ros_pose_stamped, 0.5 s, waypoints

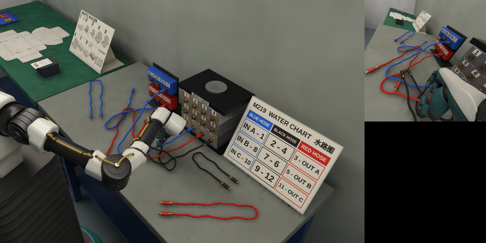R 420 -433 967, -15 25 -96, 84 54 1, 11, tips 17 28 106, 18 64 108, 7 44 74, -10 41 66, -22 39 60. Base. Camera -530 -1052 2010, 68 36 -64, 47 -88 1
pose: {position: {x: 0.4200, y: -0.4335, z: 0.9672}, orientation: {x: -0.474, y: -0.868, z: -0.075, w: 0.127}}
gripper: {position: 0.0105}
thumb: {thumb_x: 0.0173, thumb_y: 0.0284, thumb_z: 0.1059}
index: {index_x: 0.0176, index_y: 0.0643, index_z: 0.1077}
middle: {middle_x: 0.0066, middle_y: 0.0436, middle_z: 0.0737}
ring: {ring_x: -0.0102, ring_y: 0.0406, ring_z: 0.0656}
little: {little_x: -0.0217, little_y: 0.0390, little_z: 0.0598}
base: {forward: 0.0000, left: 0.0000, turn_left: 0.000}

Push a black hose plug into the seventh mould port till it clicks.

pose: {position: {x: 0.4393, y: -0.3787, z: 0.9642}, orientation: {x: -0.610, y: -0.773, z: -0.111, w: 0.133}}
gripper: {position: 0.0098}
thumb: {thumb_x: 0.0173, thumb_y: 0.0294, thumb_z: 0.1059}
index: {index_x: 0.0176, index_y: 0.0653, index_z: 0.1077}
middle: {middle_x: 0.0066, middle_y: 0.0436, middle_z: 0.0747}
ring: {ring_x: -0.0102, ring_y: 0.0406, ring_z: 0.0666}
little: {little_x: -0.0207, little_y: 0.0390, little_z: 0.0598}
